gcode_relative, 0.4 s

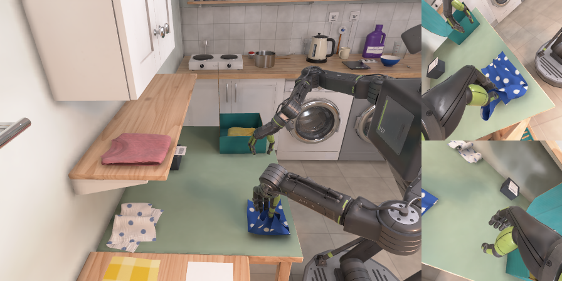R 495 -192 950, 1 0 -100, 100 -1 1, 46, tips 15 16 125, 21 78 125, 4 78 125, -13 78 122, -28 81 109. L 503 157 934, -1 13 -99, -1 99 13, 0, tips 17 -41 125, 22 -54 127, 5 -49 127, -12 -47 122, -27 -49 109. Base. Camera 648 851 1625, 6 -86 -51, -100 -5 -3

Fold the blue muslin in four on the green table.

T1 G91 G1 X0.1 Y-0.6 Z-0.1 A0.0 B0.0 C0.0 S46.5
T2 G91 G1 X1.4 Y-37.5 Z3.0 A11.5 B-0.2 C0.0 S0.0
